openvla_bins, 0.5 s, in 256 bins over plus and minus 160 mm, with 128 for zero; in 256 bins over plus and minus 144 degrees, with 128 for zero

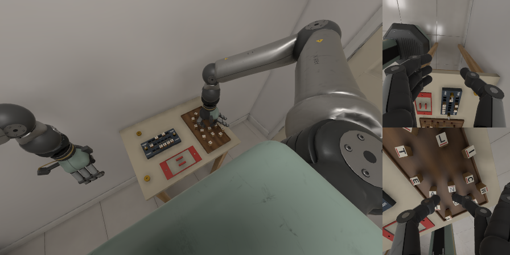R 89 -13 760, 4 55 83, 99 -12 3, 21, tips 0 -20 144, 23 101 131, 0 18 147, -23 101 131. L -388 161 557, 0 56 83, -52 -71 48, 52, tips 0 35 145, 23 -34 147, 0 -34 147, -23 -34 147. Base. Head -31 56. Camera 1500, 0 -56 -83

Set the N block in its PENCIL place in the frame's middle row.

139 130 139 128 126 124 42 128 128 128 128 128 128 128 128 128 128 128 127 128 128 128 128 128 128 104 128 128 128 128 128 128 128 128 128 128 128 128 128 128 128 128 128
